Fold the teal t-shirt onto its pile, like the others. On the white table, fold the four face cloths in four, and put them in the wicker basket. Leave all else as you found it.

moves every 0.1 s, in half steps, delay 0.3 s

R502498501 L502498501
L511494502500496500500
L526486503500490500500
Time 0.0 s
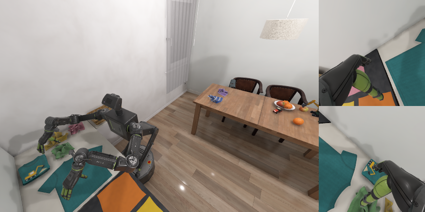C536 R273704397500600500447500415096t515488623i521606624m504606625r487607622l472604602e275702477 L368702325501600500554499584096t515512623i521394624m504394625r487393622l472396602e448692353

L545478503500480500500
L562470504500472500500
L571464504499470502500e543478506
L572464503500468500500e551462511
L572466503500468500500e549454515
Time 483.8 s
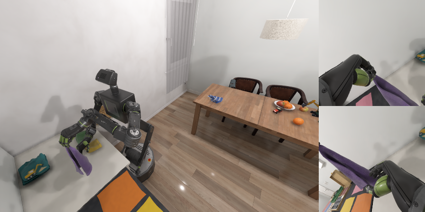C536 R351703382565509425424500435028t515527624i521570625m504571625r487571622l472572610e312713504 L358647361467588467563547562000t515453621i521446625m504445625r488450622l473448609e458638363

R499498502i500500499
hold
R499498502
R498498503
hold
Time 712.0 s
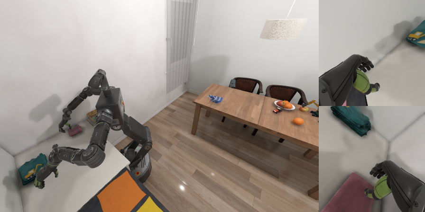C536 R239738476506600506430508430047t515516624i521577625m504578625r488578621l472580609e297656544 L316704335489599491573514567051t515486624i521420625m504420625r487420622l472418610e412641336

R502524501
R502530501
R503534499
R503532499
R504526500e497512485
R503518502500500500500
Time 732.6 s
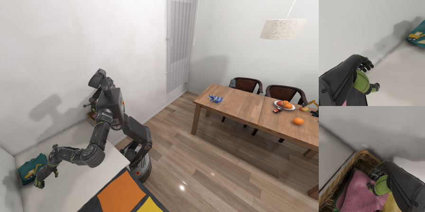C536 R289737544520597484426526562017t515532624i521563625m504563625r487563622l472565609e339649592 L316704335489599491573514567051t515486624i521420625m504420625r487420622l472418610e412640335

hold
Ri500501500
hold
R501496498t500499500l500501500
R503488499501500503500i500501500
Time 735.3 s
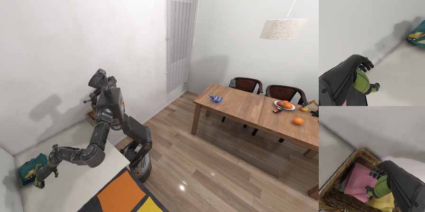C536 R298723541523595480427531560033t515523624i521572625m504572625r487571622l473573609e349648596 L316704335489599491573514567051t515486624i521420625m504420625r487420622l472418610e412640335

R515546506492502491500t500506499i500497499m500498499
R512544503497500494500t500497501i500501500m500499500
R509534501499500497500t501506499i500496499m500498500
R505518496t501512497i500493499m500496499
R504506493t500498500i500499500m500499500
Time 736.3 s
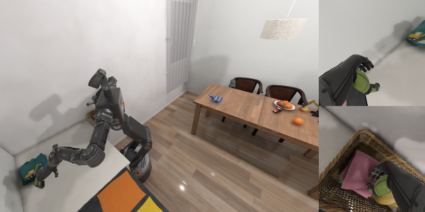C536 R305738542537587467436550558021t516531623i521566625m504567625r487568622l472570610e349649596 L316704335489599491573514567051t515486624i521420625m504420625r487420622l472418610e412640335

R509500484
R509500484
R508500486
R507498488
R505498491m500500499
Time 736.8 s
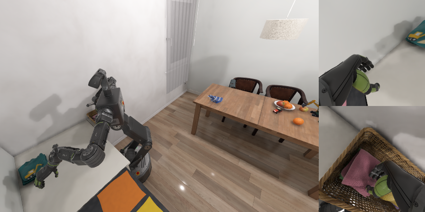C536 R307738538537587467435550558026t515526624i521567625m504567626r487568622l472570610e347649595 L316704335489599491573514567051t515486624i521420625m504420625r487420622l472418610e412640335

R503500495
R501500498
hold
hold
R500486500
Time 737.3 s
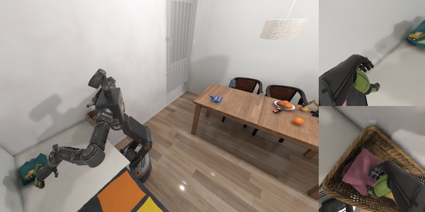C536 R309738535537587467435550558026t515526624i521567625m504567625r487568622l472570610e345649595 L316704335489599491573514567051t515486624i521420625m504420625r487420622l472418610e412640335

R499472502m500501500l500501500
R497460505501500503500
R494452510504500505500t500497500i500503500m500503500r500502500l500503500
R488452516508498509500
R482456519513498514500t500496500i500504500m500504500r500504500l500504500
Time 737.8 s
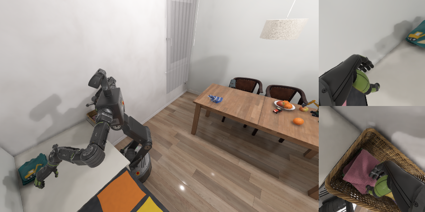C536 R308734535537587467435550558026t515526624i521567625m504568625r487568622l472570610e346649595 L316704335489599491573514567051t515486624i521420625m504420625r487420622l472418610e412640335

R478458522514498515500
R480460523514498515500t500496500i500504500m500504500r500504500l500504500
R479460525513498517500
R480462523513496517500t500497500i500503500r500503500l500503500
R483468518513498514500m500501500
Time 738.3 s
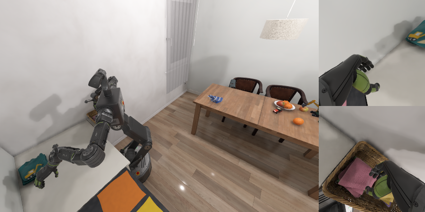C536 R304723540527593476430536561035t515522624i521572625m504572625r487572622l472575610e352648597 L316704335489599491573514567051t515486624i521420625m504420625r487420622l472418610e412640335

R489478512508498509500
R494488506
R498496503502500501500
hold
hold
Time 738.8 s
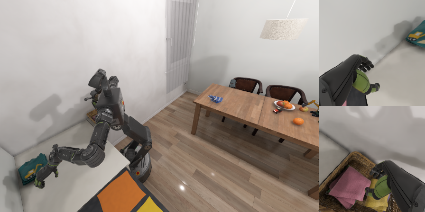C536 R299715545516598486425521562041t515519624i521575625m504575625r487575622l472578610e355647598 L316704335489599491573514567051t515486624i521420625m504420625r487420622l472418610e412640335

R497490489502494501500t500498500i500502500m500502500r500502500l500502500
R492480477501486503500t500494500i500505500m500506500r500506500l500505500
R486466464502478504500i500505500
R484458456502474504500t500495500i500505500m500505500r500505500l500505500
R482454451503472506500t501495500i500505500m500505500r500505500l500505500
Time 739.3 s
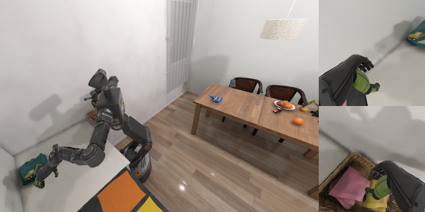C536 R298714544516598488423520561043t515518624i521576625m504576625r487576622l472579610e354647597 L316704335489599491573514567051t515486624i521420625m504420625r487420622l472418610e412640335

R482454451503472506500t501495500i500505500m500505500
R483460446501470505500t500494500i500506500m500506500r500505500l501502500e456482484 Le499500502
R483466442501470505500t500495500r500504500l501503499
R483468437500470507500t500494500i500505500m500505500r500506500l501504499
R484472433500472507500t500495500i500504500m500504500r500505500l500505499
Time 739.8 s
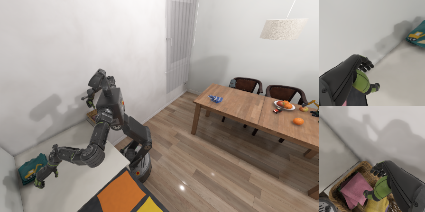C536 R293703532513599494410514540060t515510624i521584625m504585625r487585622l472587610e345646595 L316704335489599491573514567051t515486624i521420625m504420625r487420622l472418610e412640335

R484474433500472507500t500494500i500506500m500505500r500506500l499505498
R484474433500472507500m500505500l500504498
R484474433499470509500t500495500i500505500m500506500r500505500l499506498e455474467
R484474433499470509500t500495500i500504500m500505500r500505500l499507497e457474466
R485472434500472507500t500494500i500505500m500505500r500506500l499507497
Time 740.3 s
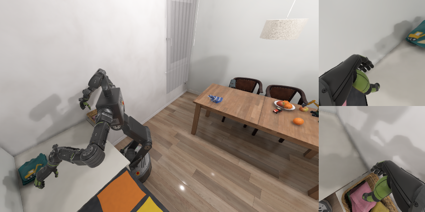C536 R289695515508600498401508515076t515502624i521592626m504592625r487593622l473591608e331641588 L316704335489599491573514567051t515486624i521420625m504420625r487420622l472418610e412640335

R486474436500472507500t500495500i500505500m500504500l500506497
R488478449499478506500m500504500r500503500
R493484464500484504500
R497490482499492502500l499503499
R500496496499496502500
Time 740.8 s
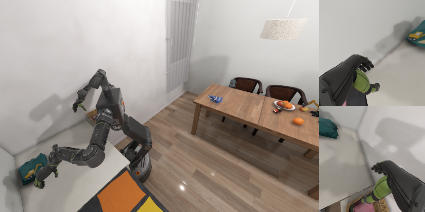C536 R284689497501600500401501488092t515493624i521600626m504600625r487600622l473598606e319635578 L316704335489599491573514567051t515486624i521420625m504420625r487420622l472418610e412641336

hold
hold
hold
hold
hold
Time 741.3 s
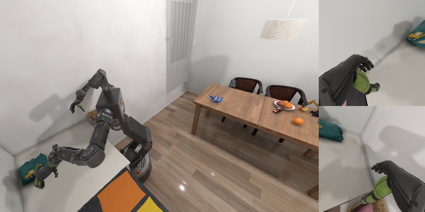C536 R283687493500600500402500482094t515493624i521601626m504601625r487601622l472601604e316634575 L316704335489599491573514567051t515486624i521420625m504420625r487420622l472418610e412641336

hold
hold
hold
hold
hold
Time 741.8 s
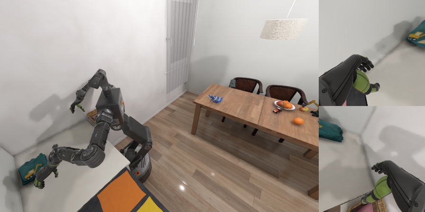C536 R283687493500600500402500482094t515493624i521601626m504601625r487601622l472601604e316634575 L316704335489599491573514567051t515486624i521420625m504420625r487420622l472418610e412641336

hold
hold
hold
hold
hold
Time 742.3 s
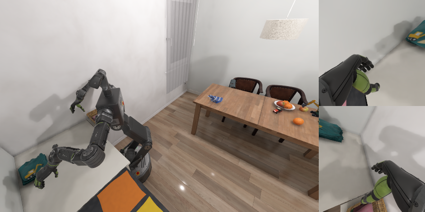C536 R283687493500600500402500482094t515493624i521601626m504601625r487601622l472601604e316634575 L316704335489599491573514567051t515486624i521420625m504420625r487420622l472418610e412641336

done
